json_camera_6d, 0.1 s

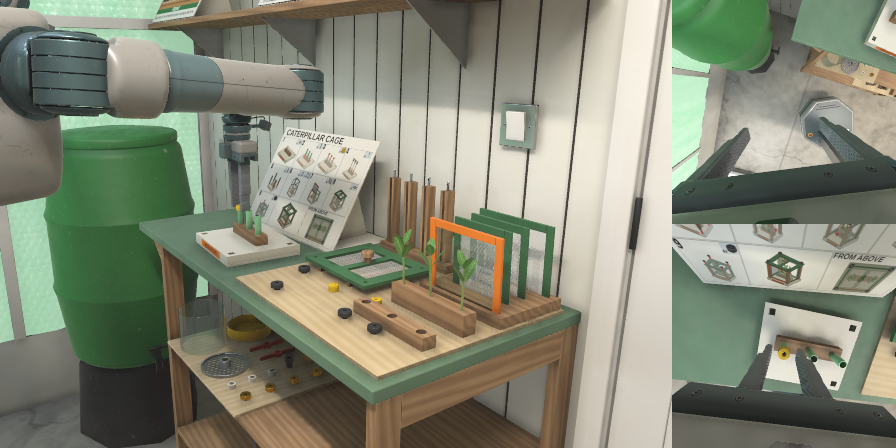R -244 -50 1515, 0 96 27, 55 22 -80, 44. L -772 -282 1471, 0 96 26, 86 14 -50, 128. Base. Camera 456, 0 -96 -26
{"right": {"position": [-0.244, -0.050, 1.515], "rotation": [0.834, -0.146, 0.533, 0.552, 0.222, -0.803], "gripper": 0.044}, "left": {"position": [-0.772, -0.282, 1.471], "rotation": [0.516, -0.225, 0.827, 0.857, 0.137, -0.497], "gripper": 0.128}, "base": [0.000, 0.000, 0.000]}

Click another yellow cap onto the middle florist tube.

{"right": {"position": [-0.239, -0.072, 1.500], "rotation": [0.834, -0.146, 0.533, 0.552, 0.224, -0.803], "gripper": 0.044}, "left": {"position": [-0.772, -0.282, 1.471], "rotation": [0.516, -0.226, 0.827, 0.857, 0.138, -0.497], "gripper": 0.128}, "base": [0.000, 0.000, 0.000]}
